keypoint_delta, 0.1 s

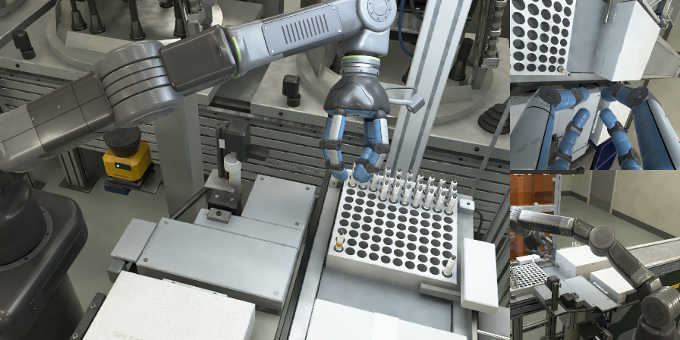R 155 562 581, -7 75 -65, -69 -51 -51, 27, tips 0 -22 147, 22 0 147, 0 22 146, -21 0 146. Camera 1568, 0 69 72, 100 -1 0

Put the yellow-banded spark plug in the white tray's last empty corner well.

done
